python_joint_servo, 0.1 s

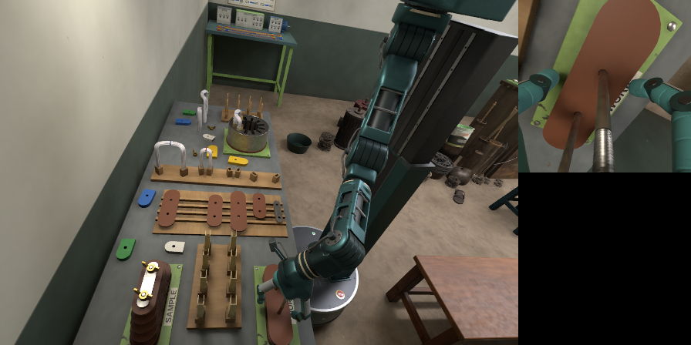R joints -55 42 41 -37 -68 -106, 435 412 48, -2 1 -100, -99 15 2, 76, tips 0 -62 153, 33 19 153, -34 19 153. Torso joints 761. Base. Camera 664 661 699, -26 -73 -64, -97 21 16
arm.servo_j([-0.968, 0.735, 0.718, -0.652, -1.194, -1.858])
arm.gripper.move(0.076)
arm.move_thumb(0.000, -0.062, 0.153)
arm.move_index(0.033, 0.019, 0.153)
arm.move_middle(-0.034, 0.019, 0.153)
torso.move(0.761)
base.move(0.000, 0.000, 0.000)

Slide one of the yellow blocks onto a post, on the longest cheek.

arm.servo_j([-0.967, 0.716, 0.808, -0.635, -1.250, -1.906])
arm.move_index(0.034, 0.020, 0.153)
arm.move_middle(-0.034, 0.020, 0.153)
